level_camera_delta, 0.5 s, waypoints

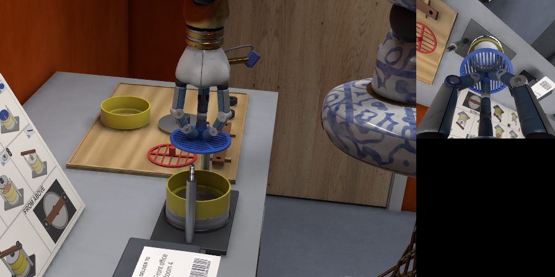R 9 481 1020, 0 100 0, -7 0 -100, 8, tips 0 -11 146, 12 7 146, -10 6 146. Base. Camera 1459, 2 44 90, 100 -5 0

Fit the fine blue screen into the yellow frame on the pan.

R499578502499500500492t500512494i485490491m514492491 B500500500
